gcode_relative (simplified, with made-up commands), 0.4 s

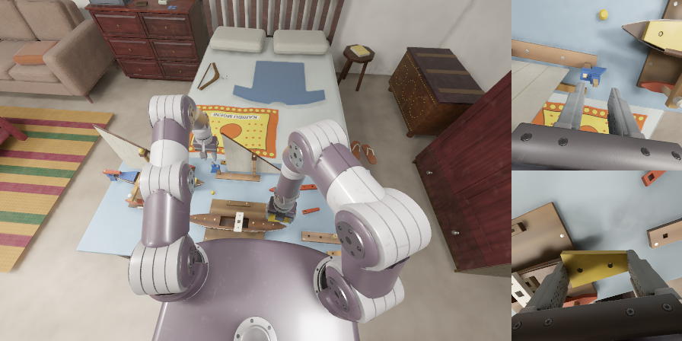R 306 -62 122, 1 0 -100, -17 -98 0, 79. L 549 262 151, 0 0 -100, 0 100 0, 34. Base. Head 5 57. Camera 12 7 914, 54 5 -84, 9 -100 0

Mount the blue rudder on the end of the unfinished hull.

T1 G91 G1 X-19.7 Y34.5 Z-10.3 A-0.3 B0.1 C9.1 S68.8
T2 G91 G1 X0.3 Y0.2 Z-0.2
